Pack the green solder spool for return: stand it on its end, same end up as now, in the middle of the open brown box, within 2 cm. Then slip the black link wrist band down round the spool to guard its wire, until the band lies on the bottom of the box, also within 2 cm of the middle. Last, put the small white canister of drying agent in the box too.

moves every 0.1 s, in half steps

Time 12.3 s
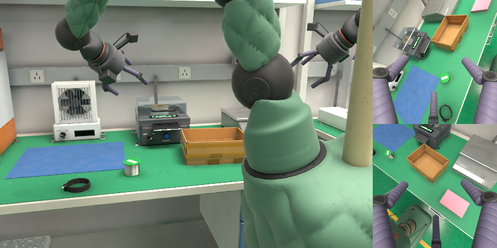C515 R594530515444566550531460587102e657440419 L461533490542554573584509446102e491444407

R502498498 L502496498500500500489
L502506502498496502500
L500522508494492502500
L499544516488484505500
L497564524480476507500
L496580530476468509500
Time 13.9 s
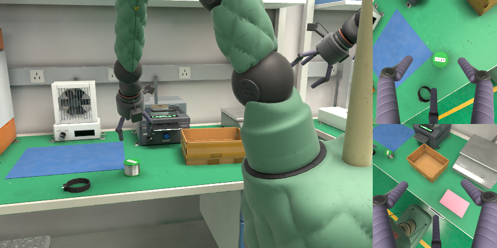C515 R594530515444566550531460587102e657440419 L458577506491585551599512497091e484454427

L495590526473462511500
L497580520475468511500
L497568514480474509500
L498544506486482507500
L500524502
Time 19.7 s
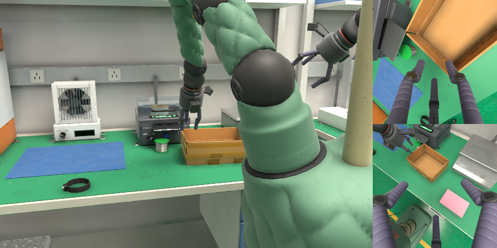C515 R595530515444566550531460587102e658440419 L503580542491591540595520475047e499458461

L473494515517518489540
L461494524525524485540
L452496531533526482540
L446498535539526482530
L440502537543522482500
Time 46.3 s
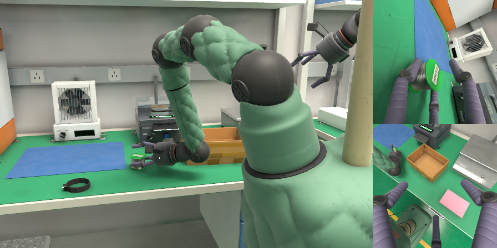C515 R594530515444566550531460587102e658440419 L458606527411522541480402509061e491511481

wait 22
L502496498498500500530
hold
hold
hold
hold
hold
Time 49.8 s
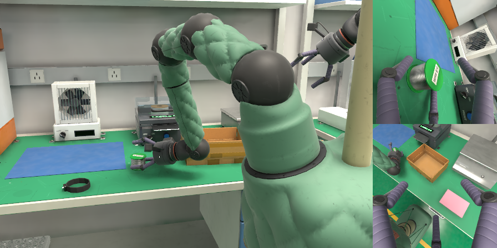C515 R594530515444566550530460587102e658440418 L458606527412527540477404515091e491508480

L502494498466508472500
L502494496464512468500
L502496496466514466500
L502498496468516464500
L500500498472518461500
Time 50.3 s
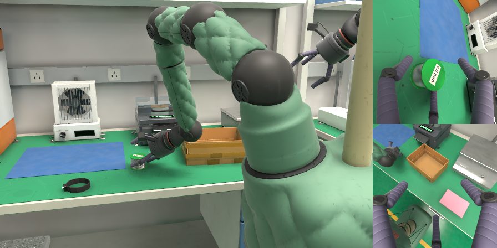C515 R594530515444566550530460587102e658440418 L458606527424553537461417539091e488493475

L500502498474520461500
L500504498476522459500
L502504498478526459500
L502502500480528461500
L504504498482528461500
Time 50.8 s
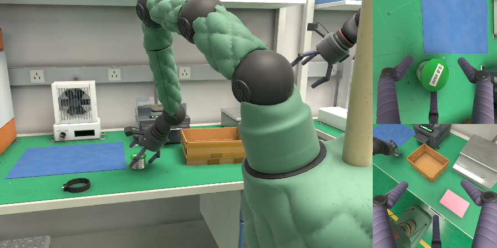C515 R594530515444566550530460587102e658440419 L458608527447577536449437559091e483482467

L504504498484530463500
L504504498486530463500
L504502500488528469500
L502500500493522474500
L502500500495516484500
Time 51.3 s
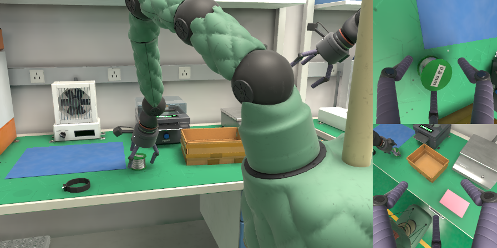C515 R594530515444566550530460587102e658440419 L458609527471589535449455573091e477479461

L502498500
hold
hold
hold
hold
L500496498500500500460
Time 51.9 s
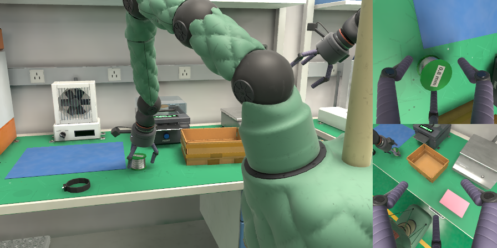C515 R594530515444566550530460587102e658440419 L458609527477591535451459577091e476479460

L500496498500500500460
L502496498500500500460
hold
L502498498502500500462
hold
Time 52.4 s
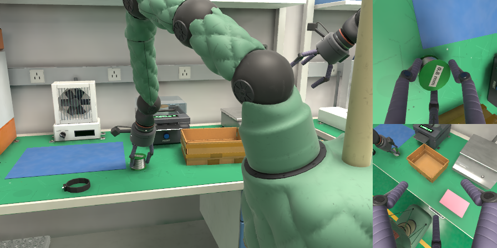C515 R594530515444566550530460587102e658440419 L458609527477591535451458576058e476479460

L502500496500500500500
hold
L504492498
L506472498500504500500
L512444501500508500500
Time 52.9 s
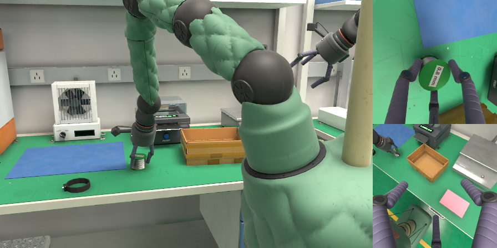C515 R594530515444566550530460587102e658440419 L459608527478591535451459577058e476478460

L523406511502514502500
L545384520502520500500
L572384528500522500500
L594396539500524500500
L613418548500524500500
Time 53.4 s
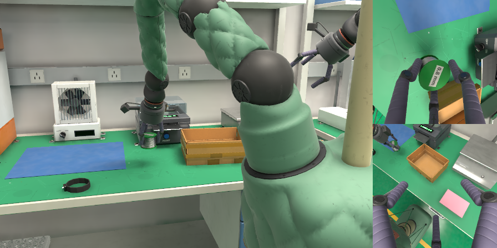C515 R594530515444566550530460587102e658440418 L470588532482591538462459583058e483464455

L625438553500526500500
L633456555500526500500
L635470557502526500500
L637482557502524500500
L637490557502524500500
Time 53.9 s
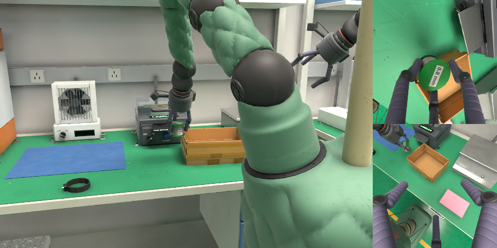C515 R594530515444566550530460587102e658440419 L496582543489591540477458588058e495460461

L637498555500524500500
L637504555500526498500
L633508555500526498500
L623510550502522498500
L602508541502518500500
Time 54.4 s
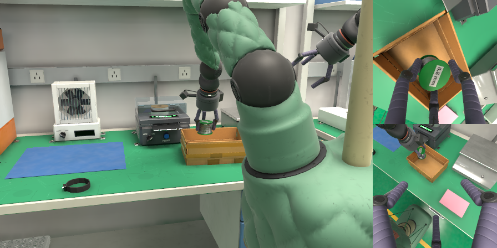C515 R595530515444566550531460587102e658440418 L522584554496591541491459591058e507463471

L574504528502512500500
L543500514
hold
hold
hold
L500494498
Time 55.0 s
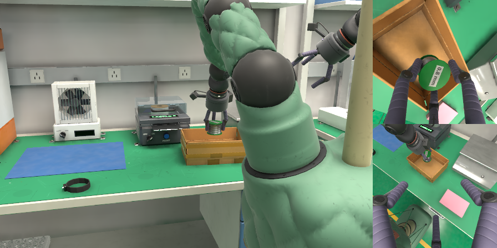C515 R595530515444566550531460587102e658440418 L530585557498591542495458591058e512465475

hold
L500502498
L500522498
L500550498
L500582498
L500598496
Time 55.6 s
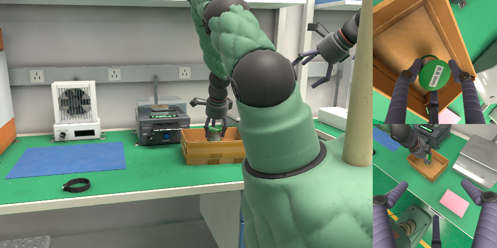C515 R595530515444566550531460587102e658440418 L529594557498591541495459591058e512470478

L500592496
L500572496
L500548496
L500530496
L500514496
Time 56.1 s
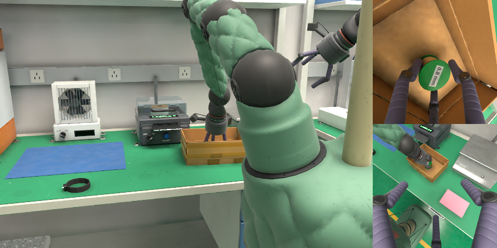C515 R595530515444566550531460587102e658440418 L529607557498591542495458591058e512481484

hold
hold
hold
L500494498
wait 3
L500494496
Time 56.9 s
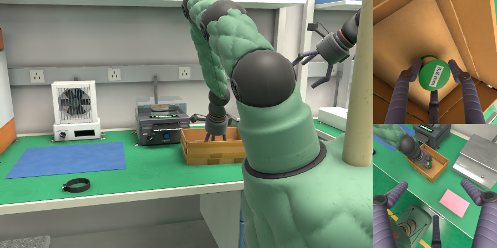C515 R595530515444566550531460587102e658440418 L529607557498591541495459591058e512481484

hold
hold
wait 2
L500496498500500500517
hold
hold
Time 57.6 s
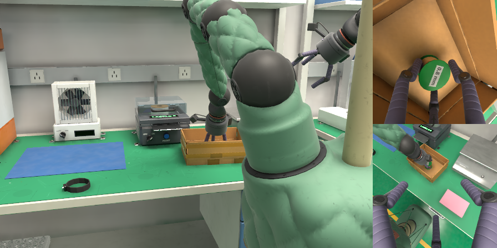C515 R595530515444566550531460587102e658440418 L529607557498591541495459591059e512481484

hold
hold
hold
L500492496
L500474496500496498500
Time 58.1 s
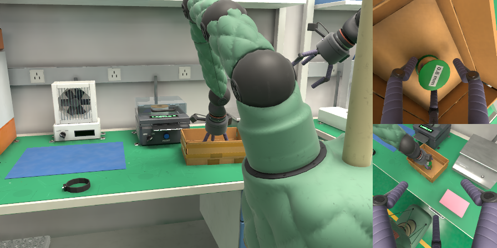C515 R595530515444566550531460587102e658440418 L529607557498591541495459591075e512481484

L494446494498492498500
L483414487494486496500
L463398474490482497500
L436402455490478495500
L413424437488476493500
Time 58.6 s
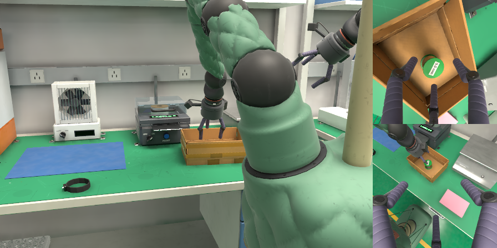C515 R595530515444566550530460587102e658440418 L523591553496593537484463591075e509469477

L392446426488476493500
L382464420488476493500
L377478416488476495500
L377488416488476495500
L375494417488476495500
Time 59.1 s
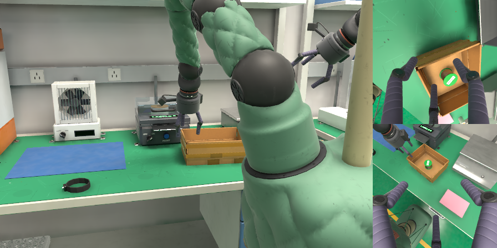C515 R595530515444566550531460587102e658440418 L499585538494596529468471590075e497461464

L375498417488474495500
L375502417488474495500
L377506416488476495500
L377508416488476495500
L377510418488476495500
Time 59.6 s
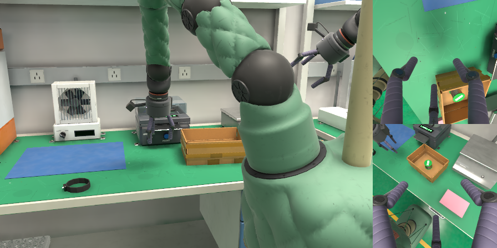C515 R594530515444566550530460587102e658440419 L474587522494598520452480585075e486461454

L379512418488476495500
L379514418488476495500
L379514418488476495500
L379516416488474495500
L379516418488474495500
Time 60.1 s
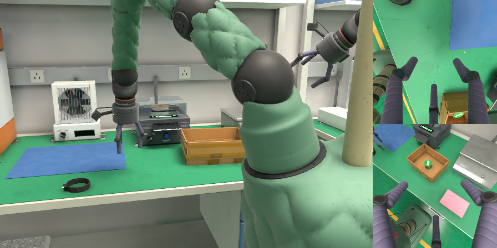C515 R594530515444566550530460587102e658440419 L450590507496599511437489577075e476464446

L379518418488476495500
L379520418488476495500
L381522418488476495500
L386528420488476495500
L398530429490478497500
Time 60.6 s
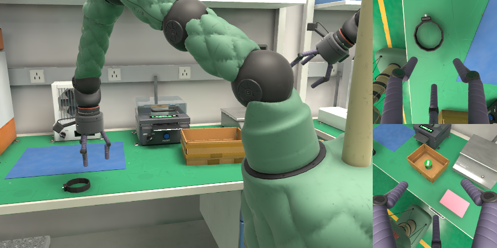C515 R594530515444566550530460587102e658440419 L425595491500600502425498566075e466472441

L421532444492484498500
L448528463496490500500
L473516479498494500500
L489506491
hold
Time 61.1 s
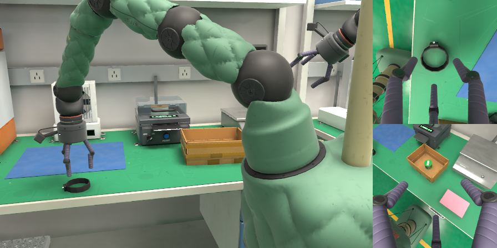C515 R594530515444566550530460587102e658440419 L416600485501600500421501561075e461479440

hold
hold
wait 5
L504512500500500500524
L504530500
L506550500
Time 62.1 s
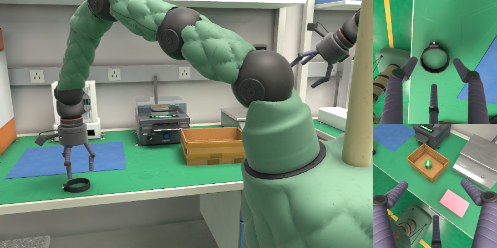C515 R594530515444566550530460587102e658440419 L417603486501600499421501561075e461481440

L504558500
L504554498
L504542498
L502524498
hold
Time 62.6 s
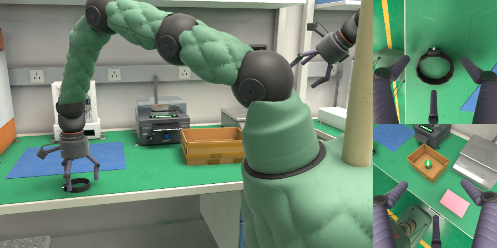C515 R594530515444566550530460587102e658440419 L417613486501600499421501561099e458488442

hold
L504498498
hold
hold
L502496498500500500461
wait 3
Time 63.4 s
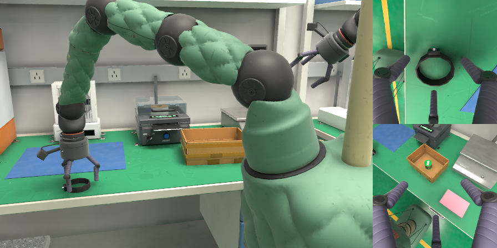C515 R594530515444566550530460587102e658440419 L417613485501600499421501561099e458488442

L502496500
hold
hold
hold
L502492500
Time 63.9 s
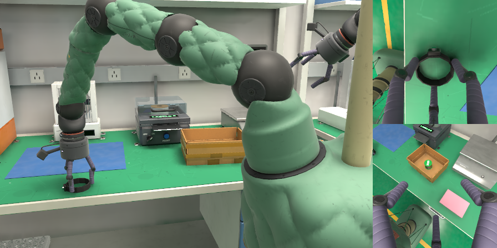C515 R594530515444566550530460587102e658440419 L417613486501600499421501561070e458488442

L504474500500504502500
L510450503500508502500
L525420513500514500500
L543398526500518500500
L568394542500522500500
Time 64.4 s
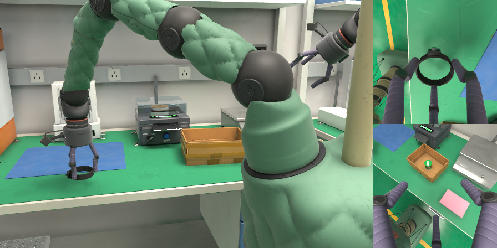C515 R594530515444566550530460587102e658440419 L421601488500600500426500567070e461480441

L589402555500526500500
L606420564500526498500
L614436570500528498500
L618450574500526498500
L622462576500526498500
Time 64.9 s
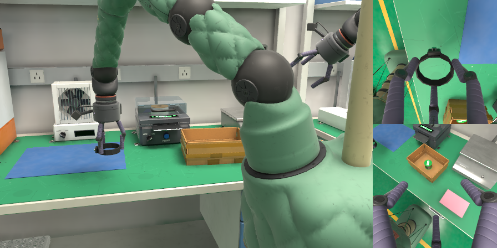C515 R594530515444566550530460587102e658440419 L442587501500600499439500579070e472468445

L624470577500526498500
L626476579500528500500
L626482579500528500500
L628486579500528500500
L628490579502526498500
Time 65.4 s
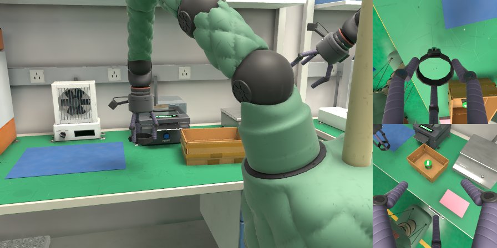C515 R594530515444566550530460587102e658440419 L467584517500600499455501589070e482464454

L626492579502526498500
L626496577502526500500
L626500577500526500500
L626502577500528500500
L626502579502528498500
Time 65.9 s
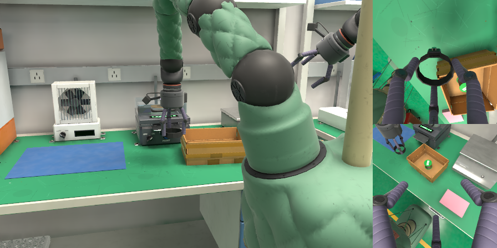C515 R594530515444566550531460587102e658440418 L489584531500600499470501595070e493466465

L626506577502526498500
L626510577502526500500
L624516577500526500500
L624524577500526500500
L616538572502526498500
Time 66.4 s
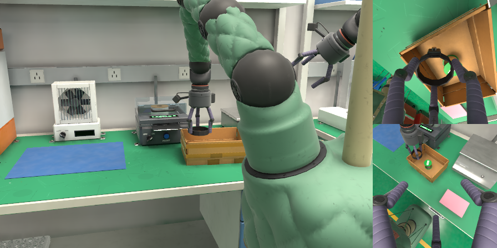C515 R595530515444566550531460587102e658440418 L517587549500600498490501599070e507473478

L606548564502524498500
L579554546502520500500
L550552529502514500500
L525536513
hold
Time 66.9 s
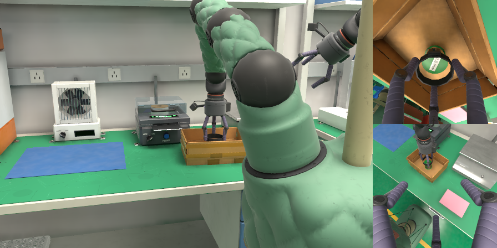C515 R595530515444566550531460587102e658440418 L530597556500600499501501600070e517483488

L502504500
L500500498
hold
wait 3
L498496498
L496498496
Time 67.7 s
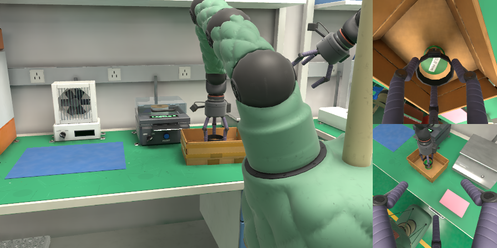C515 R595530515444566550531460587102e658440418 L530598556500600499501501600070e517484488

hold
hold
L498496498
hold
hold
L500504498
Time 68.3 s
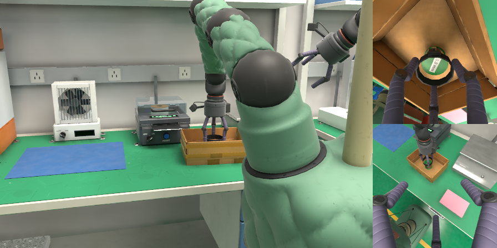C515 R595530515444566550531460587102e658440418 L529598556500600499501501600070e517484488

L500514498
L500522498
L498528498
L498532498
L500536496
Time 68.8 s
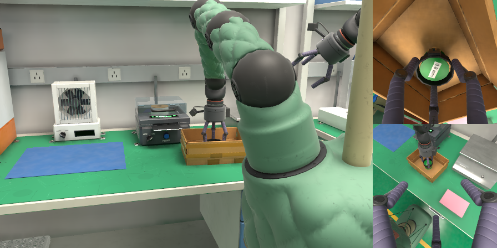C515 R595530515444566550531460587102e658440418 L529603556500600499501501600070e517487489

L500538496
L500538498
L500534498
L500528498
L500516498
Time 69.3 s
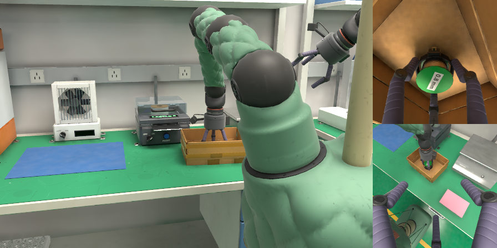C515 R595530515444566550531460587102e658440418 L529611556500600499501501600070e517492491

hold
hold
hold
L500498498
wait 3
R500496498500500500471 L500496498500500500516
hold
hold
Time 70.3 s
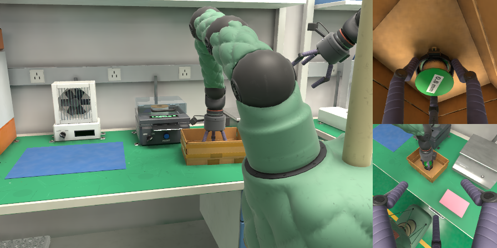C515 R595530515444566550531460587102e658440418 L529611556500600499501501600070e517493491

hold
hold
hold
hold
hold
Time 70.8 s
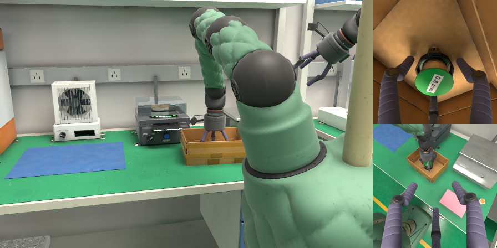C515 R595530515444566550531461587073e658440418 L529611556500600499501501600086e517493491

R504506504502502496500 L498486496502500500500
R515520517501504490500 L496464496504496502500
R532540536503508480500 L485432491510492501500
R551562559502512468500 L471400484514486503500
R560574571504514462500 L457386474518484505500
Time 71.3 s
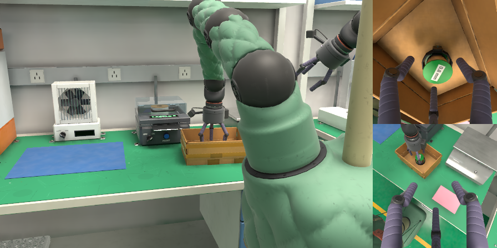C515 R600537522454572553529456585073e657439425 L527601555499600505496495600086e515485488

R560576573502514462500 L446392467518484505500
R558572569502514466500 L442406461516484505500
R560576571502512466500 L432412456516484505500
R566584577500512464500 L417408448518482505500
R572592582498512464500 L405408439520480505500
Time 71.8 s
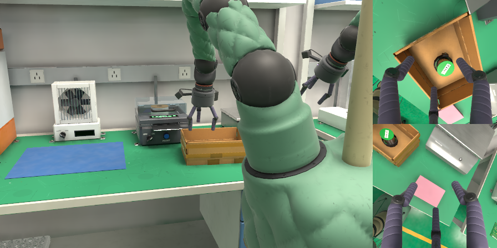C515 R613553537477580555525450583073e655437450 L513582548494598518485482597086e507466473

R577598586494510464500 L394410432520478505500
R577600588494508466500 L390416430520478507500
R577600588492506468500 L386420428520478507500
R575602586491504472500 L386426426522480507500
R575602586489500475500 L386432426522480507500
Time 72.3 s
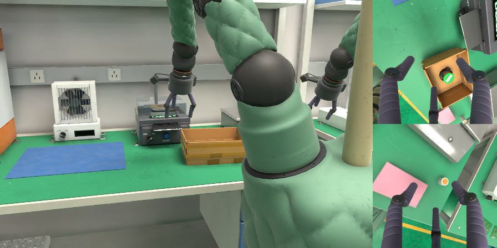C515 R628573554496586551518450585073e654448475 L491566534486594531473466590086e498452452

R573604584487498479500 L398450433518482505500
R570604580485494483500 L419474446514486503500
R558594569487494487500 L446494463508490504500
R545580554489494491500
R528554535494496494500
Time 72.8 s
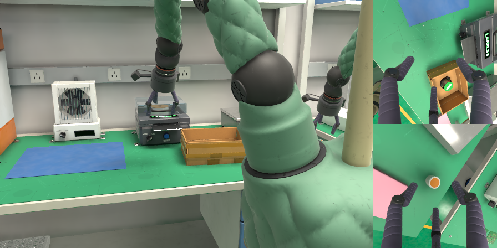C515 R640593568504590543510457590073e655465493 L478563526482591537466458585086e494448439

R515528517
hold
hold
hold
hold
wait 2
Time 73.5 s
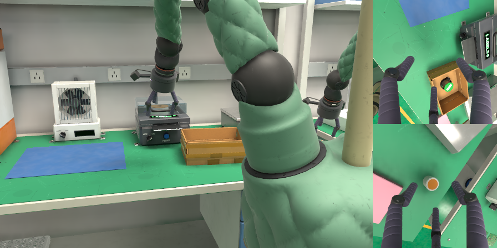C515 R641595570504591542509458590073e656469496 L478563526481591537466458584086e494448439

R500496496
R502494496
hold
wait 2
R500500498
R498514504
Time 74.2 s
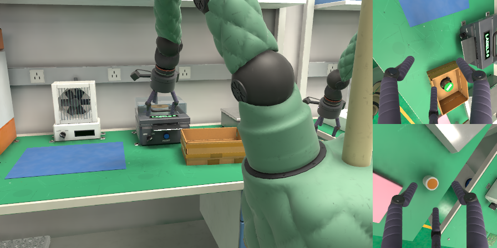C515 R641595570504591542509458590073e656468496 L478563526481591537466458584086e494448439

R497534510
R497556516
R497566520
R497562516
R499548510
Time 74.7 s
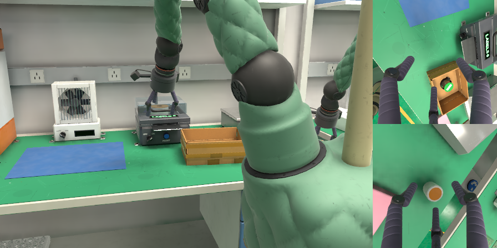C515 R640606574504591542509458590073e655477502 L478563526481591537466458584086e494448439

R500528504
hold
hold
hold
hold
R500496498500500500460
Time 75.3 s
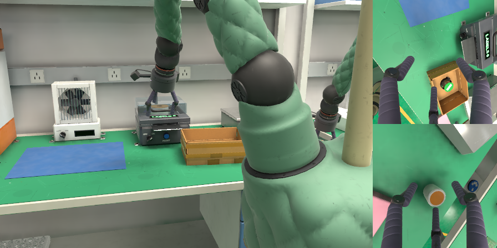C515 R640609574504591542509458590073e655480503 L478563526481591537466458584086e494448439

R500496498500500500460
R500496498500500500460
R500498496500500500460
R500498496500500500470
hold
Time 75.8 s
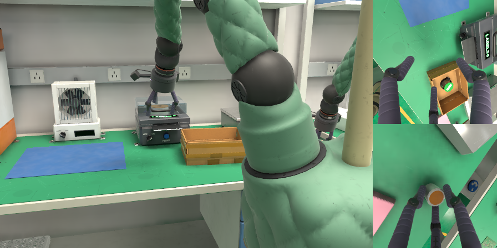C515 R640609574504591542509458590039e655480503 L478563526481591537466458584086e494448439

R498494496
R494476496500496500500
R484452497500492500500
R460426496502484500500
R429410492500478500500
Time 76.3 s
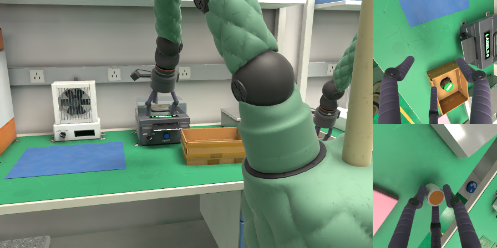C515 R638604574503591542506458590038e654476501 L478563526481591537466458584086e494448439

R399412489500474500500 L500498498
R379418488500472500500
R365432485500470500500
R359442485500470500500
R355452484500470500500
